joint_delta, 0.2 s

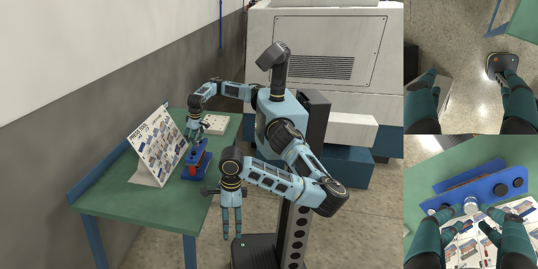R joints 90 45 -85 117 -93 96 -163, 423 -141 1026, 8 -6 -100, 58 81 0, 28, tips 18 -22 131, 19 23 131, -19 22 131, -19 -22 131. L joints 122 110 -100 119 -89 113 -79, 299 482 1080, 0 0 -100, 0 -100 0, 112, tips 19 66 131, 19 -66 131, -19 -66 131, -19 66 131. Torso joints 733. Base. Camera 379 1137 1738, 0 -88 -47, -100 1 -3

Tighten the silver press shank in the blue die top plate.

R500500500501500501506480t500506500i500496500m500497501r500504500 B500500500
